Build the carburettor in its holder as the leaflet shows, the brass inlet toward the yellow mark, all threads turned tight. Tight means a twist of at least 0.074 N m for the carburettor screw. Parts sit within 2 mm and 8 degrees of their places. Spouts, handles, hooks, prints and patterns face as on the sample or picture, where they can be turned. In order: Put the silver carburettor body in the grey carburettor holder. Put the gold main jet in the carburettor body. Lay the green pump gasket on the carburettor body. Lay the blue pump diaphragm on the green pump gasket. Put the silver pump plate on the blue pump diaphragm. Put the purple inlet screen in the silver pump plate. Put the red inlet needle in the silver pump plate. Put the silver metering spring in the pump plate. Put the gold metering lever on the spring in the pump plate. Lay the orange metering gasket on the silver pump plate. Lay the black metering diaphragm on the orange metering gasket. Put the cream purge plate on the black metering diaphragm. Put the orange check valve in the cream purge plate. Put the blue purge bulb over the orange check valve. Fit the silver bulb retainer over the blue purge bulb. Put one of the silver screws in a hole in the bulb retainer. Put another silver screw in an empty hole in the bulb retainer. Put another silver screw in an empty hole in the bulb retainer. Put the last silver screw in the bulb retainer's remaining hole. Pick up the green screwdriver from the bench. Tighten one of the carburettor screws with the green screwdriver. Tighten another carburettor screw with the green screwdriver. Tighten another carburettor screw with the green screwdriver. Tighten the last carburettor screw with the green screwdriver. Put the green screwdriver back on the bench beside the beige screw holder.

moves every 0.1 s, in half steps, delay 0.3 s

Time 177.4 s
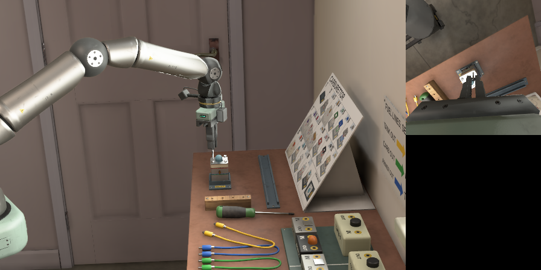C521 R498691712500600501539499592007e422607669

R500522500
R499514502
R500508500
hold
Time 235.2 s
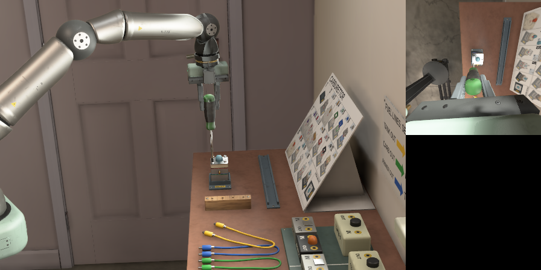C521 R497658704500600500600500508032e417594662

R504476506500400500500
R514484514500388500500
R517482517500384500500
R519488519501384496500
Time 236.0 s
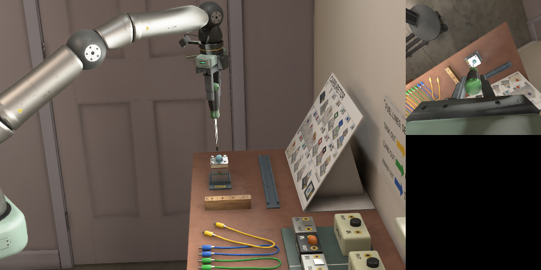C521 R501650707500600500544499590032e423601661

R506518502496384494500
R503510503495384496500
R504504501495384496500
R503500499495384496500
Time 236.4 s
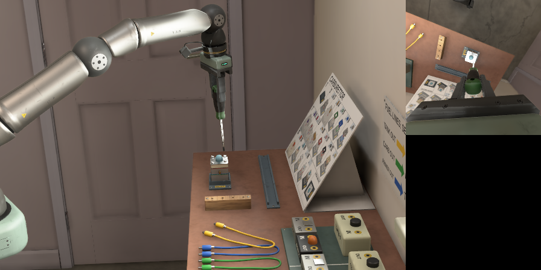C521 R504653710504600503458499591032e426605661

R500498500495384496500
R502498501495384496500
R502498501495384496500
R502500501495384496500
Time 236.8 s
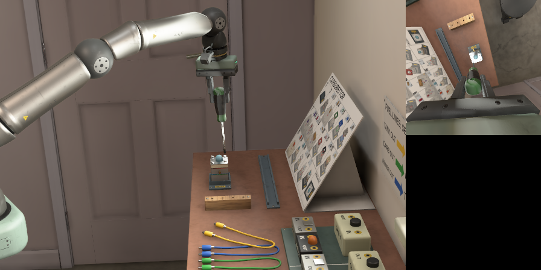C521 R505655711504600503401504512032e427606660

R499498502495384496500
R499500502493384495500
R501504503495392496500
R501512503496426499500
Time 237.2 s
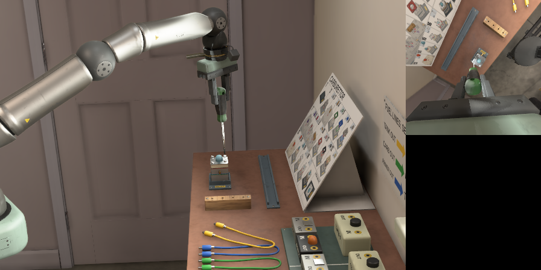C521 R506655711505600503421505439032e428607659

R500516500498464499500
R498512499500486500500
hold
hold
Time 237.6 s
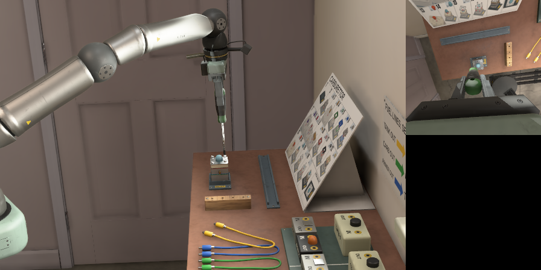C521 R506656711505600503496503400032e429608658

hold
R500506500501548503500
R500506500503596503500
R500506500505612504500
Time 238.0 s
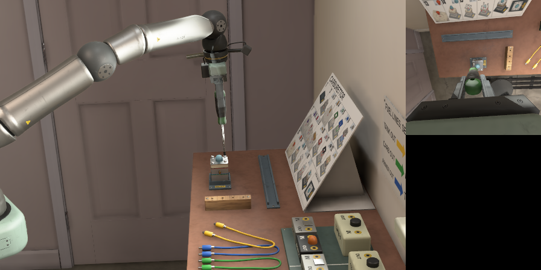C521 R506657711505600503503503400032e429607657

R498506499505614504500
R498506499505614504500e500496500
R498506499505614504500
R498506499507614505500
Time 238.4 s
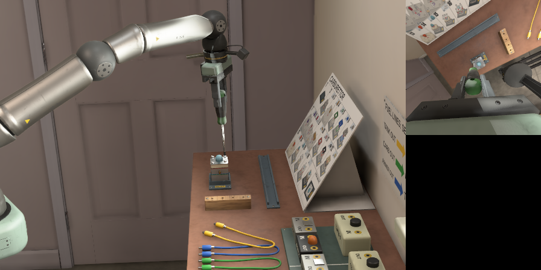C521 R506657711505600503449505414032e428607658

R497506501505614504500
R497506503505614504500
R499506502505614504500
R499506502507614505500
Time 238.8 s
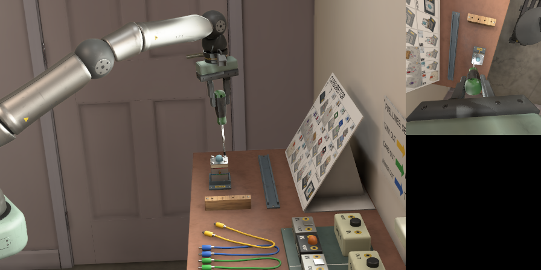C521 R505657710505600503401505484032e428605658

R499506502507614505500
R499506504505614504500
R499506504505614504500
R499506504505614504500
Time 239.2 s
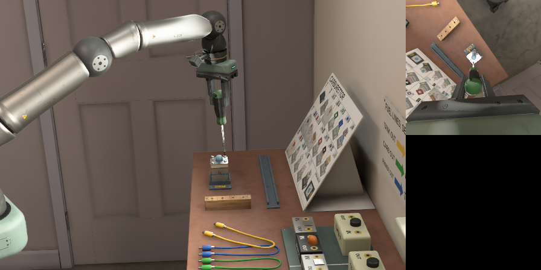C521 R505657711504600503417502556032e426605660

R499506502506614502500
R501506503505614504500
R501506503505614504500
R501506503505614504500
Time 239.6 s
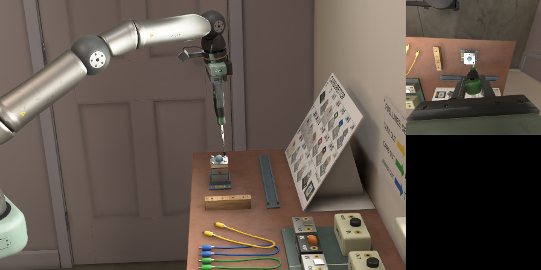C521 R504657711504600503499497600032e425604662

R501506503505614504500
R503506503505614504500
R501506503503608503500
R502506501502568501500
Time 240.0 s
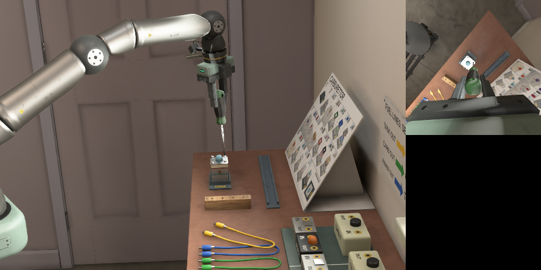C521 R504657711505600504575494566032e424605664

hold
hold
R502506501500502500500
R500504500500500500500
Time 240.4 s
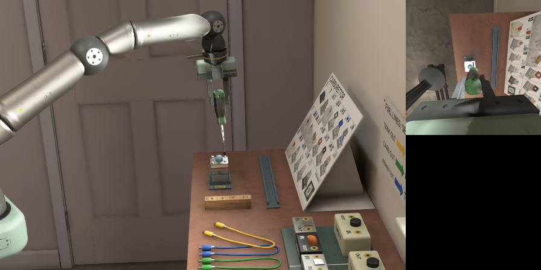C521 R505657712505600503600495501032e423606666

R500496500498484499500
R500488500498462499500
R500488500496430499500
R498494499495400496500
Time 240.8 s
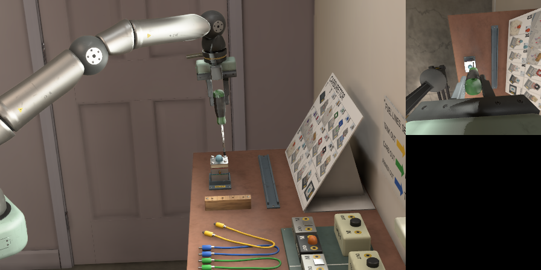C521 R505657712505600503600495502032e423605666

R498498499495386496500
R497498497494384498500
R499500496494384498500
R501500498495384496500
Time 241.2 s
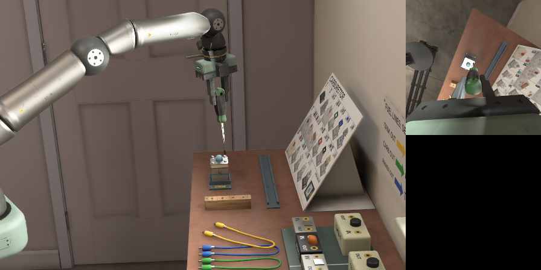C521 R505656712505600503580494559032e424605665

R499498497495384496500
R501498498495384496500
R501498498495384496500
R501498498495384496500
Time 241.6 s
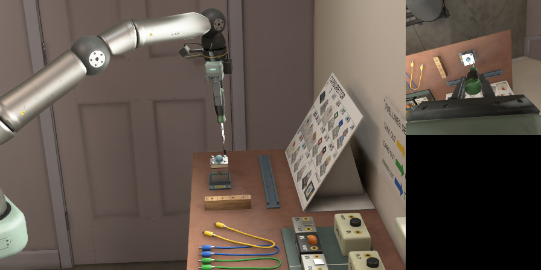C521 R505656711505600503504497600032e425605663

R503498499495384496500
R503500499495384496500
R503500499492386497500
R502498501493386495500
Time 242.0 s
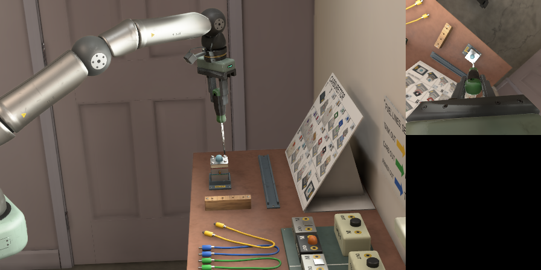C521 R505655711504600504424501565032e426604661

R501500503495384496500
R500498500495382496500
R502498501495384496500
R501500503495384496500
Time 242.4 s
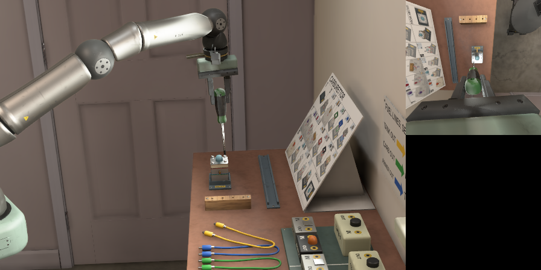C521 R505656711504600503402505482032e427607660

R501500503495384496500
R499500502494390498500
R499508502496422499500
R500516500499468497500
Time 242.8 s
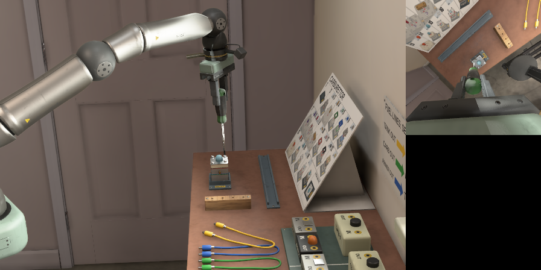C521 R506656711505600503444505417032e428607659

R499512497502532501500
R501510498505586504500
R501510498504608506500
R500510500505612504500
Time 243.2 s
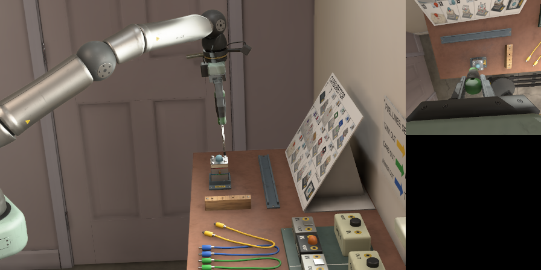C521 R505657711505600503494503400032e429607658

R498510499505614504500
R498510499505614504500
R499510502504614506500
R499510502504614506500
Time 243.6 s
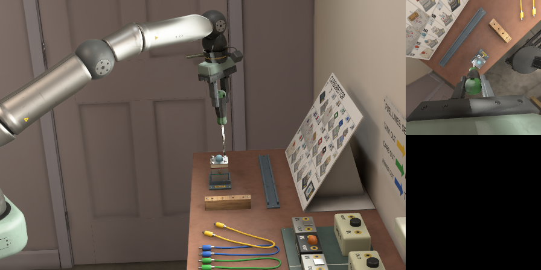C521 R505657711505600503431506428032e428606658

R497510501505614504500
R497510501505614504500e496494499
R499510502507614505500
R499510502507614505500
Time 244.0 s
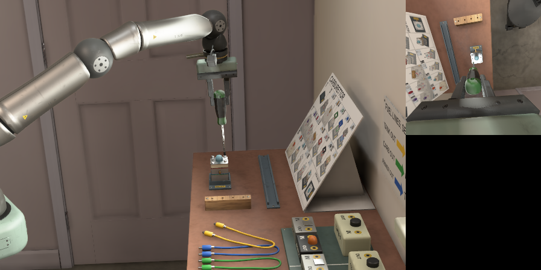C521 R505657711505600503401504516032e427606660

R499510502505616504500
R501510504505614504500
R501510503505614504500
R501510503505614504500
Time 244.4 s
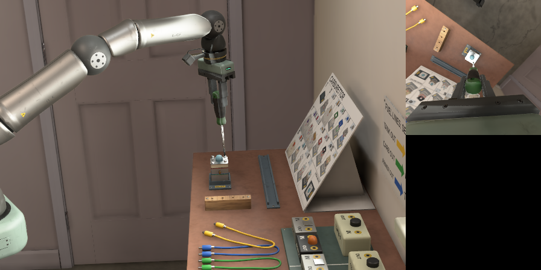C521 R504657711505600503448500585032e426604660

R501510503505614504500
R501510503505614504500
R501510503505614504500
R501510503505614504500
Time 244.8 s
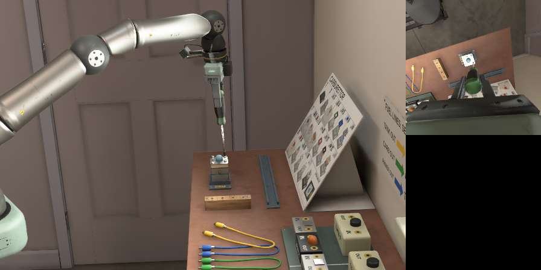C521 R504657711504600503531495595032e425604663

R503510503505614504500
R504510501505608504500
R502510501501568503500
hold
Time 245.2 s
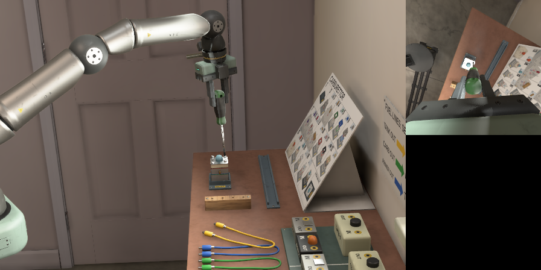C521 R505657712505600504592494538032e423605665

hold
hold
R500500500500486500500
R500490500498462499500
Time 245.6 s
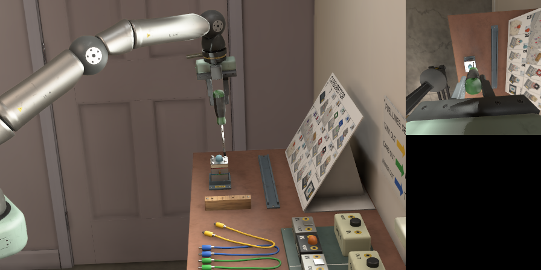C521 R505657712505600503600495500032e423605666

R500490500496428499500
R499496497495400496500
R499498497495388496500
R498496499494384498500
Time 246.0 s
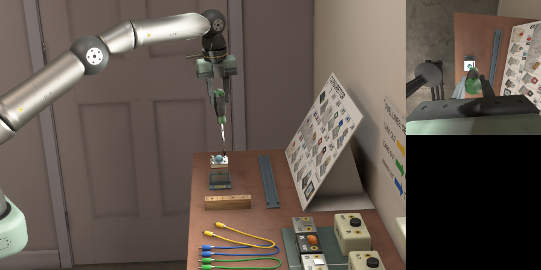C521 R505656712505600503598495521032e423605666

R501500498494384498500
R499502497495384496500
R499498497495384496500
R501498498495384496500
